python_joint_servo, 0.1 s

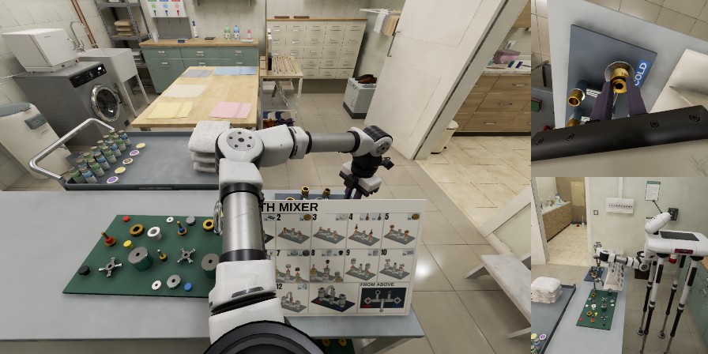R joints -14 103 98 91 77 82 -13, 716 -285 953, 0 0 -100, -88 -48 0, 20. Torso joints 662. Base. Camera 254 0 1461, 75 0 -66, 0 -100 0
arm.servo_j([-0.247, 1.801, 1.714, 1.586, 1.338, 1.426, -0.233])
arm.gripper.move(0.020)
torso.move(0.662)
base.move(0.000, 0.000, 0.000)

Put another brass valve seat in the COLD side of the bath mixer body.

arm.gripper.move(0.035)
